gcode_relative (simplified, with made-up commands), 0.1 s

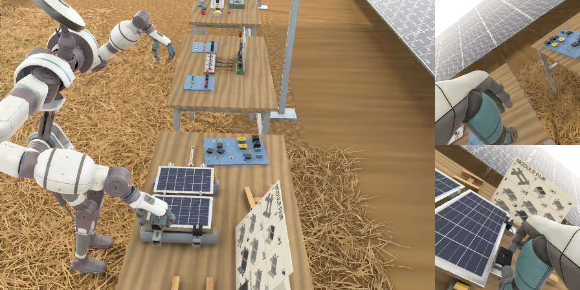R 576 -673 130, 0 0 -100, 100 -8 0, 16, tips 24 32 133, 26 83 135, 8 55 79. L 445 524 290, 0 1 -100, -100 0 0, 40, tips 21 -28 153, 33 -89 155, 9 -88 155. Base. Camera 807 -1739 1232, -1 83 -56, 100 3 2

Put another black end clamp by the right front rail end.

T1 G91 G1 X0.0 Y0.0 Z0.0 A0.0 B0.0 C0.0 S1.1
T2 G91 G1 X0.0 Y0.0 Z0.0 A0.0 B0.0 C0.0 S39.7
